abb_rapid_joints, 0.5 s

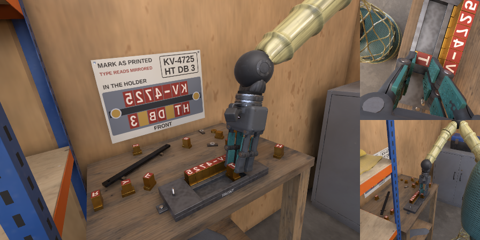R joints 128 33 47 131 -68 -42 -17, 519 -33 54, -7 26 -96, 100 5 -6, 24. Torso joints 596. Base. Camera 210 240 316, 88 -36 -32, -41 -91 -11
MoveAbsJ [127.9,33.2,46.6,131.1,-67.7,-41.9,-16.6], vmax, fine, tool0;
g_MoveTo 23.5;
Set_torso [595.8];
Set_base [0.0,0.0,0.0];

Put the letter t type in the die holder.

MoveAbsJ [127.5,32.9,46.2,131.0,-68.3,-41.3,-16.3], vmax, fine, tool0;
g_MoveTo 0.0;
Set_base [0.1,0.0,0.0];
